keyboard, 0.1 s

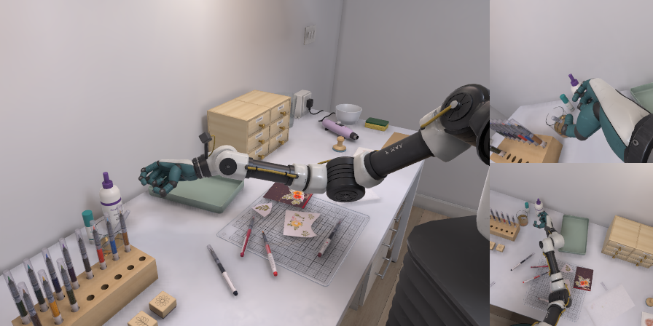R -251 499 781, -61 39 -69, -77 -11 63, 17, tips 17 24 106, 17 70 107, 6 43 74, -10 40 65, -22 39 59. Camera 648, 0 47 88, 100 0 0

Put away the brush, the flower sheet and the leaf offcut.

> d10 f9 w8 i3 q2 l1
